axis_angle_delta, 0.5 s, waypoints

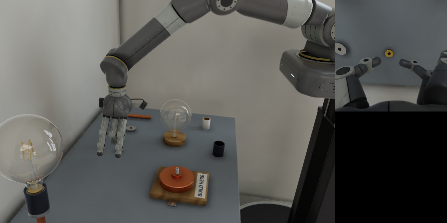R 739 86 62, 0 1 -100, 8 100 1, 45, tips 0 -38 162, 30 125 157, 0 31 160, -30 124 157. Base. Camera 542 1070 656, 2 -90 -44, -100 -4 4

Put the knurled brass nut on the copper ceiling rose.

position: 0.5 -0.4 -1.7; rotation: -0.50 -0.16 0.85 1.1; gripper: 4.2; thumb: 0.0 0.4 -0.5; index: 0.0 0.0 0.0; middle: 0.0 -0.1 0.1; ring: 0.0 0.0 0.0
base: 0.0 0.0 0.0
